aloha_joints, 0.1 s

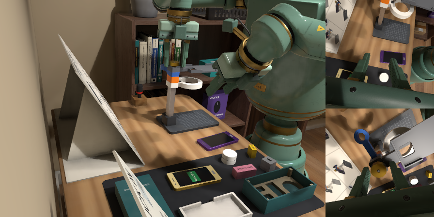R joints 90 23 -78 103 -140 124 144, 453 -61 215, 2 0 -100, -95 31 -2, 41. L joints 72 59 -66 114 125 -76 -22, 442 153 206, 1 -65 -76, -100 0 -2, 40. Torso joints 312. Base. Camera 837 647 432, -40 -81 -42, -90 42 5
[1.248, 1.030, -1.150, 1.998, 2.182, -1.329, -0.378, 0.36, 1.573, 0.394, -1.364, 1.800, -2.438, 2.167, 2.506, 0.37, 0.312, 0.000, 0.000, 0.000]

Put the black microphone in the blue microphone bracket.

[1.248, 1.031, -1.150, 1.998, 2.182, -1.329, -0.378, 0.36, 1.584, 0.396, -1.360, 1.801, -2.431, 2.176, 2.503, 0.37, 0.312, 0.000, 0.000, 0.000]
